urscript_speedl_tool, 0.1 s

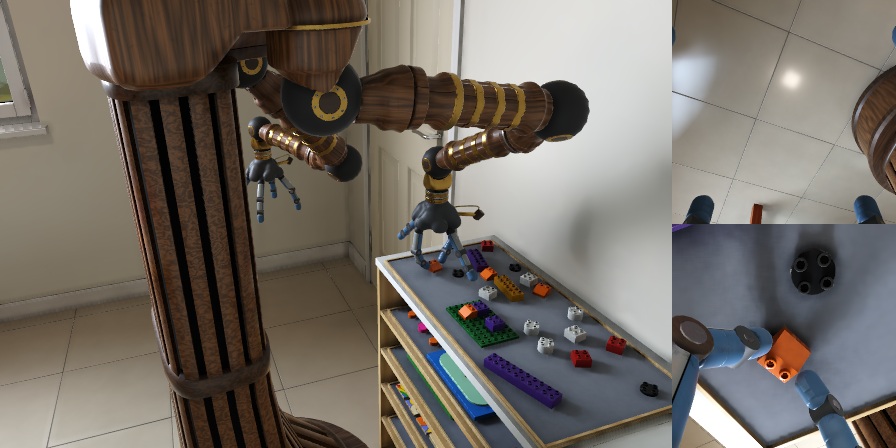R 239 731 1318, 0 100 -1, -85 -1 -53, 34, tips 0 -26 179, 146 0 158, 0 27 179, -146 0 157. L -277 753 1807, 0 100 -1, 99 0 -11, 195, tips 0 110 179, 110 0 179, 0 -110 179, -110 0 179. Base. Camera 767, -2 42 91, 100 4 0

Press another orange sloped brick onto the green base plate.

speedl(in_tool([-0.004, 0.002, 0.008, 0.00, 0.00, 0.00]), a=5) # right
rq_move(220) # right
set_thumb([0.000, -0.030, 0.030]) # right
set_index([0.020, 0.000, -0.020]) # right
set_middle([0.000, 0.075, 0.049]) # right
set_ring([-0.030, 0.000, -0.020]) # right
speedl(in_tool([0.000, 0.000, 0.000, 0.00, 0.00, 0.00]), a=5) # left
rq_move(0) # left
set_thumb([0.000, 0.000, 0.000]) # left
set_index([0.000, 0.000, 0.000]) # left
set_middle([0.000, 0.000, 0.000]) # left
set_ring([0.000, 0.000, 0.000]) # left
set_base([0.000, 0.000, 0.00])
